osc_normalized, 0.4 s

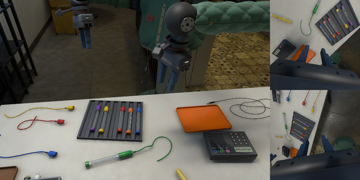R 745 113 1090, 18 29 -94, -16 -94 -31, 43. L 701 504 1071, 9 -4 -99, -20 -98 2, 40. Camera 1159 804 1457, -57 -55 -61, -70 71 1

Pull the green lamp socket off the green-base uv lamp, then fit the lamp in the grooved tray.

[0.350, 0.444, -0.067, 0.267, -0.133, -0.157, 0.23, 0.491, 0.010, -0.257, -0.022, -0.087, -0.160, 0.27]
